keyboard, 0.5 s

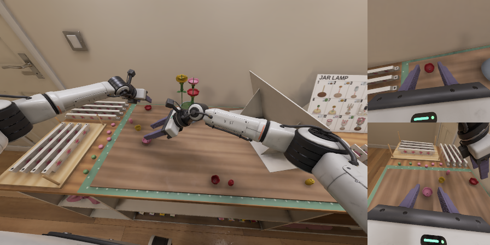R -153 422 380, -80 58 17, 21 1 98, 60. L -237 417 627, 8 71 70, 99 0 -11, 60. Base. Camera 521, 0 69 72, 100 0 0

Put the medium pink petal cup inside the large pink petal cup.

R> a21 f24 w4 q2 L> d1 f28 w15 q1
